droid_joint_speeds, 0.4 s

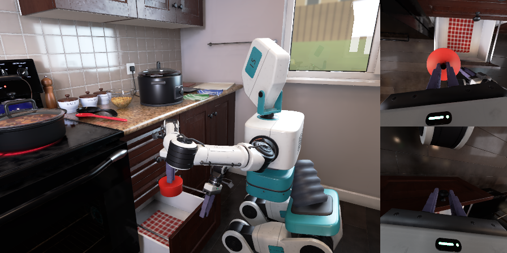R joints 40 11 -80 103 35 -72 89, 336 124 407, 16 42 -89, 5 90 43, 34. L joints 117 55 -109 112 101 -86 -118, 436 260 662, 7 1 -100, 15 -99 0, 16. Torso joints 21. Base. Camera -139 1048 1226, 48 -82 -31, -87 -50 -3

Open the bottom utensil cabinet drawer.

[-0.02, 0.00, 0.00, 0.03, 0.03, -0.03, 0.01, 1.00, 0.00, 0.00, 0.00, 0.00, 0.00, 0.00, 0.00, 1.00, 0.000, 0.000, 0.000, 0.000]
